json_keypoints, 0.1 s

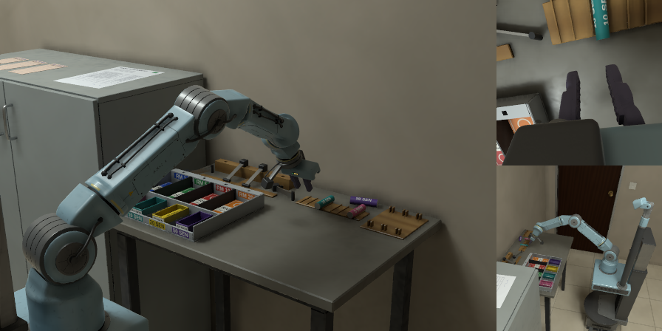R 797 -51 83, 47 0 -88, 1 -100 0, 28. Base. Camera -616 -1030 724, 73 60 -32, 63 -78 -1
{"arm": {"points": [741.2, -50.9, 189.5, 797.3, -26.6, 83.5, 797.7, -74.6, 83.5]}, "base": [0.0, 0.0, 0.000]}

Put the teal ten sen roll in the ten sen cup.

{"arm": {"points": [760.8, -68.7, 179.8, 819.4, -44.0, 75.2, 820.0, -92.0, 75.3]}}
